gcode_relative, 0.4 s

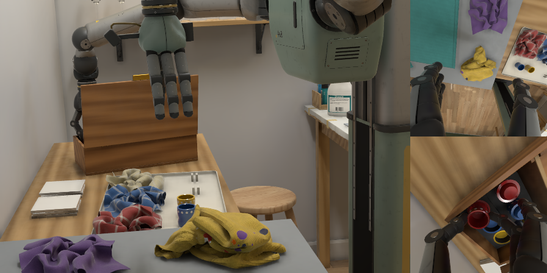R 592 -565 86, 1 0 -100, -90 44 -1, 35, tips 0 -28 145, 23 78 145, 0 25 146, -23 78 145. L 495 380 331, -1 0 -100, 0 -100 0, 126, tips 0 76 145, 23 -74 147, 0 -74 147, -23 -74 147. Base. Camera 666 1471 511, -21 -95 -22, -97 22 -5

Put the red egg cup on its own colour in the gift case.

T1 G91 G1 X-0.8 Y1.3 Z-0.4 A0.0 B0.0 C0.0 S20.3
